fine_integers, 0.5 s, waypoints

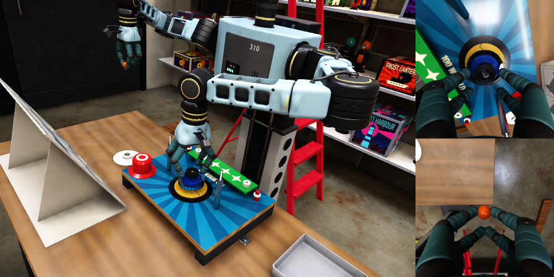R 306 -394 221, 0 0 -100, 0 -100 0, 16, tips 19 -17 131, 19 15 131, -19 6 128, -19 -6 128. L 437 130 104, 0 0 -100, 93 -36 0, 42, tips 19 29 131, 19 -29 131, -19 -29 131, -19 29 131. Base. Camera 850 576 534, -63 -60 -49, -73 68 10
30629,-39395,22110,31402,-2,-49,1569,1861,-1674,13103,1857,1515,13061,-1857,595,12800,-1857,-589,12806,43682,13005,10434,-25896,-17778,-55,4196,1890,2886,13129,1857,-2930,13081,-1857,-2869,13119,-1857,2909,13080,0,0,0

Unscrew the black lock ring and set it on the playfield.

30665,-39397,22102,31344,119,-8,21,1933,-675,12776,1557,-82,12363,-1857,-87,12464,-1857,94,12480,42489,14783,10412,-31418,361,-51,4217,1888,2881,13133,1857,-2910,13082,-1857,-2794,13106,-1857,2828,13099,26,-24,-2
